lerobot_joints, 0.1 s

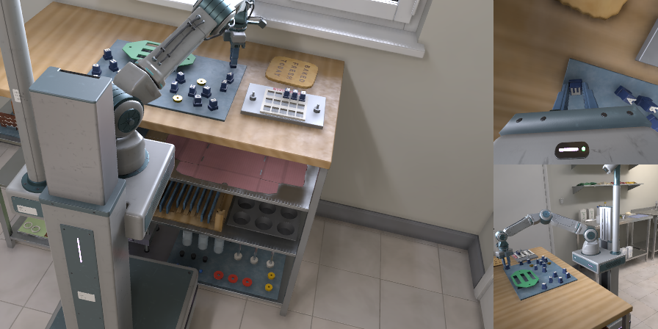R joints 34 61 37 60 -34 69 -110, 698 -197 38, 0 0 -100, -94 -35 0, 25. Torso joints 498. Base. Camera -948 -419 971, 76 5 -65, 17 -98 11
{"j1.pos": 33.8, "j2.pos": 60.7, "j3.pos": 36.6, "j4.pos": 59.7, "j5.pos": -34.1, "j6.pos": 69.1, "j7.pos": -110.4, "grip.pos": 23, "t1.pos": 497.9, "forward.pos": 0.0, "left.pos": 0.0, "turn_left.pos": 0.0}

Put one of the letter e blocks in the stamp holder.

{"j1.pos": 33.7, "j2.pos": 61.1, "j3.pos": 36.4, "j4.pos": 60.0, "j5.pos": -34.2, "j6.pos": 68.5, "j7.pos": -110.2, "grip.pos": 23, "t1.pos": 497.9, "forward.pos": 0.0, "left.pos": 0.0, "turn_left.pos": 0.0}
